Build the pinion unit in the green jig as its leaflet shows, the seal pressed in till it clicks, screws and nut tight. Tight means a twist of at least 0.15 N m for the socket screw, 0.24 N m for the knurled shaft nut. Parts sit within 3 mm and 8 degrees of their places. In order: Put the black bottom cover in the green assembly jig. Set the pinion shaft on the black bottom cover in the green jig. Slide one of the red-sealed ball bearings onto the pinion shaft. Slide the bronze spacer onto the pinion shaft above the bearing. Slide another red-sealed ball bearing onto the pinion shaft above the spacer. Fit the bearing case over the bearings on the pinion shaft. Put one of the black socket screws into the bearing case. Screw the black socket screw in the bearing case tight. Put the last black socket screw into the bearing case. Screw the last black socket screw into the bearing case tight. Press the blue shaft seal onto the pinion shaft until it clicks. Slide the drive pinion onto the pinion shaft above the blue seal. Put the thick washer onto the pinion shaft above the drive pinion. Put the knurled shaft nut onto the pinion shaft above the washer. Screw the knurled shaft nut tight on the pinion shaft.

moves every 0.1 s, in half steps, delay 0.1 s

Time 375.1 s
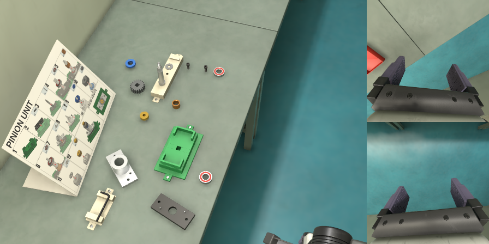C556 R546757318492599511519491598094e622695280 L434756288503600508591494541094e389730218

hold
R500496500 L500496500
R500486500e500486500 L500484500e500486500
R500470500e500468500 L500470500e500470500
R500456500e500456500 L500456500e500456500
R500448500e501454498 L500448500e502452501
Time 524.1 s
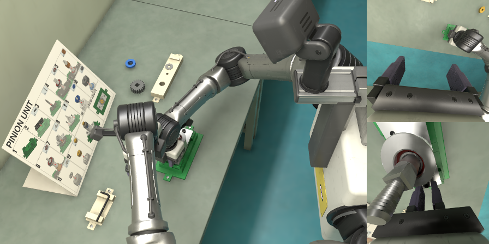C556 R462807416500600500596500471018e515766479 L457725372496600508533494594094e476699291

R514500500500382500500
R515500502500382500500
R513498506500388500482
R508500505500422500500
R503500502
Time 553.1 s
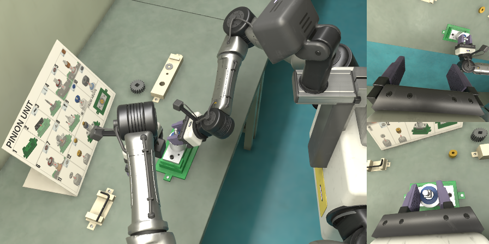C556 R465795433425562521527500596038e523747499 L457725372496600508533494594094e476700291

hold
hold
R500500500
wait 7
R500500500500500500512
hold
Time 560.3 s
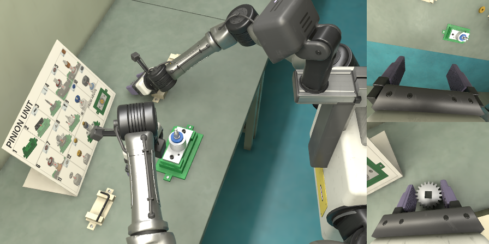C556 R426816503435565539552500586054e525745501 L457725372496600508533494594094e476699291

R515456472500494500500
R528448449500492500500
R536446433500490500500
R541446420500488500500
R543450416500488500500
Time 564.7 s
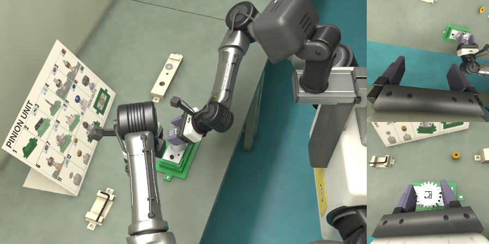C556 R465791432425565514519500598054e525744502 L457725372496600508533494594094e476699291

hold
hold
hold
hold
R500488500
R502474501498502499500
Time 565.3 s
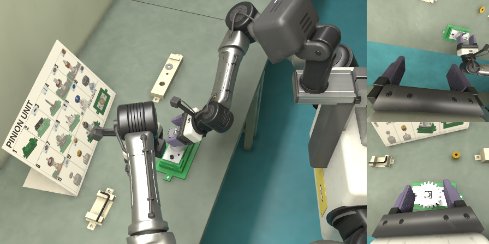C556 R465791432425565514519500598065e525744502 L457725372496600508533494594094e476699291

R500452504498506499500
R498440511499508497477
R497442527499510497500
R495458549499512494500
R492486576499512494500
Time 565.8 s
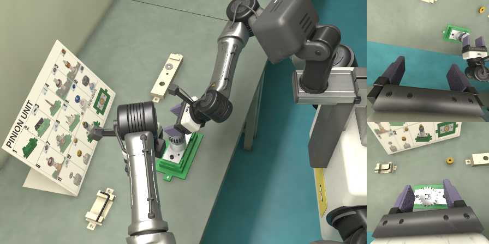C556 R465778438428567519526501596060e526737505 L457725372496600508533494594094e476699291

R489510592498512496500
R490528605498512496500
R490532610498512496500
R489534611499512494500
R487534610499512494500
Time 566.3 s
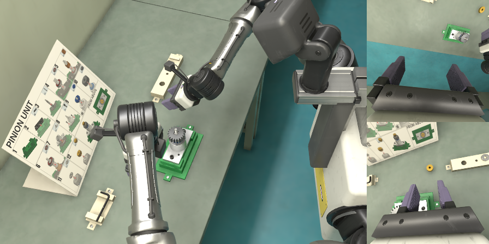C556 R462784464434570525537501593042e542731514 L457725372496600508533494594094e476699291

R488534608498512496500
R490534610498512496500
R490534610498514496500
R489532611500514496500
R488534608499512494500e510490504
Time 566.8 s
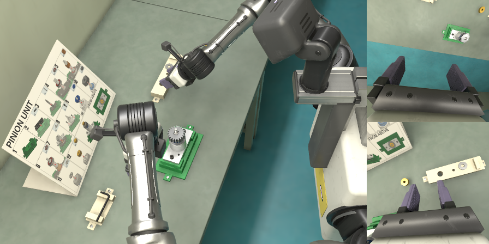C556 R458793493440573531547501588042e551728517 L457725372496600508533494594094e476699291

R488534608498512496500
R489532607498512496500
R491534601499512497500
R493534583499510497500
R494532562499508497500
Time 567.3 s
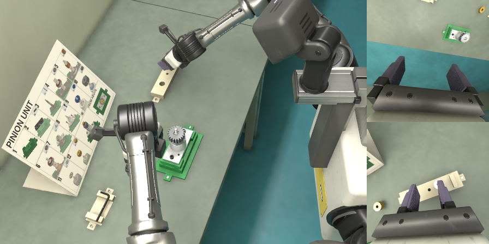C556 R455802519446576536556501583042e551729517 L457725372496600508533494594094e476699291

R496524536
R498516515501502498500
R500508504
hold
hold
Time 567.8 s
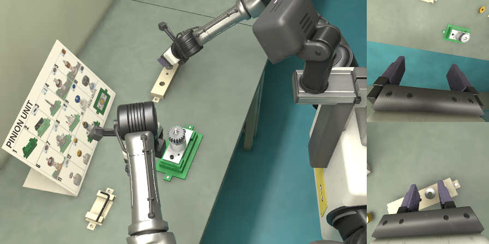C556 R455806524447576537558500582042e550730516 L457725372496600508533494594094e476699291

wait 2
R501510498
R501520498
R498530499
R498530499
R500526500498502499500
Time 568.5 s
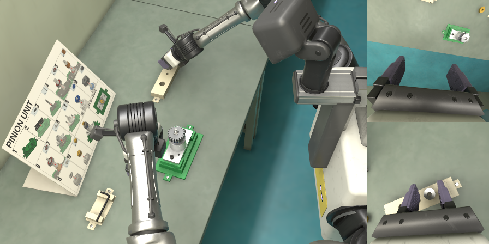C556 R455810524447576537558500582042e548732515 L457725372496600508533494594094e476699291

R502516501
R500506500
R500502500500500500496
hold
hold
hold
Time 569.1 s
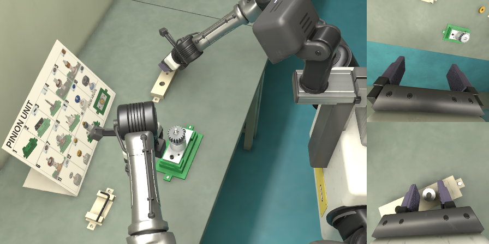C556 R455813524448577537558500581042e547733515 L457725372496600508533494594094e476699291

hold
R500502500499500502496
hold
R498504499500500500496
hold
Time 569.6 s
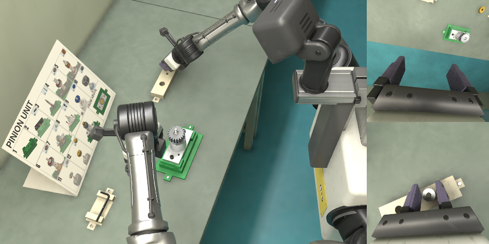C556 R455813524448577537559500581030e547733515 L457725372496600508533494594094e476699291

R498502499500498500496
R498502499
R498502499499500502496
hold
R498504499500500500500
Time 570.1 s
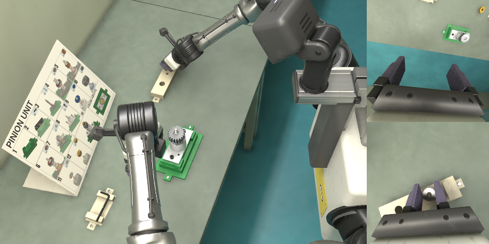C556 R455813524448577537558500581028e547733515 L457725372496600508533494594094e476699291

hold
hold
R501492498
R499480497500498500500
R501462491500496500500
R501450479500494500500
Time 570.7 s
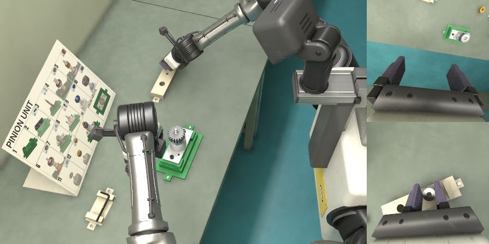C556 R455809523447577536557500582028e549731516 L457725372496600508533494594094e476699291

R503446457500492500500
R505448437500490500500
R508458415500490500500
R509466404500490500500
R510472395500490500500
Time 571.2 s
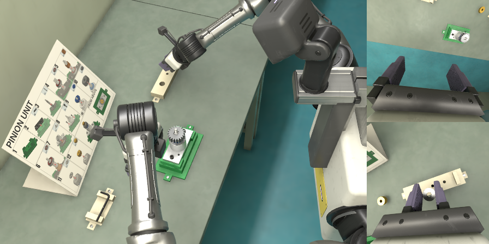C556 R457797506445577532550500586028e552728517 L457725372496600508533494594094e476699291

R509472392499490502500e483496497
R510474395500490500500
R510472395498490499500
R510474395498490499500
R511472393500490500500
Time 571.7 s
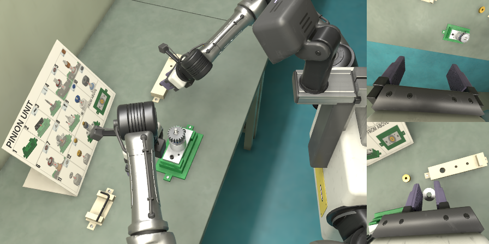C556 R460790479442577527542500591028e546728516 L457725372496600508533494594094e476699291

R511472393500490500500
R510472395500488500500
R510472395500490500500
R510472395500490500500
R510476398498490499500
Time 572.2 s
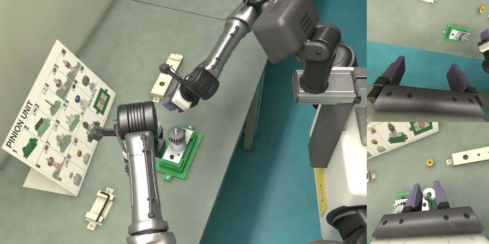C556 R463782451439577521534500594028e533733510 L457725372496600508533494594094e476699291

R509480407500490500500e435508464
R508488424500492500500e444508465
R506496442500494500500
R504504467498496499500
R502508485
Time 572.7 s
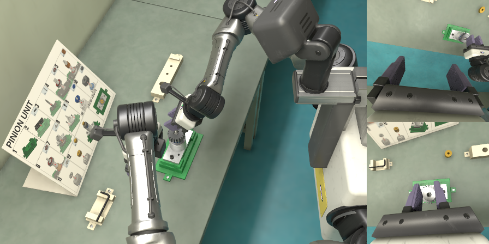C556 R465780433438577517528501596028e521736502 L457725372496600508533494594094e476699291

R499506497500498500500
hold
hold
R500500500
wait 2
R500502500
R502506501
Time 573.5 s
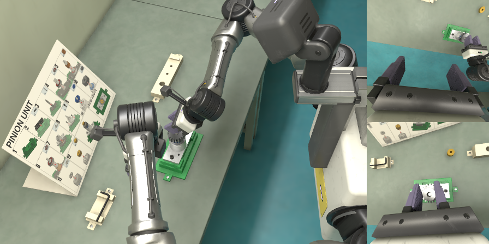C556 R465781433438577517527501596028e521736502 L457725372496600508533494594094e476699291

R502510501
R503512499
R501514498
R500516500
R500520500
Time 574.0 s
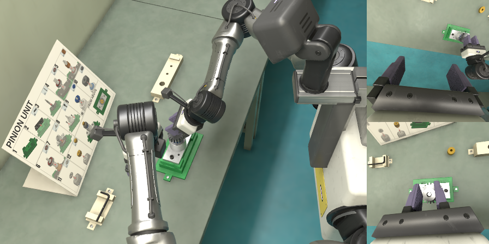C556 R465784433438577517527501596028e521738501 L457725372496600508533494594094e476699291

R500520500
R500518500
R500510500
R500504500
hold
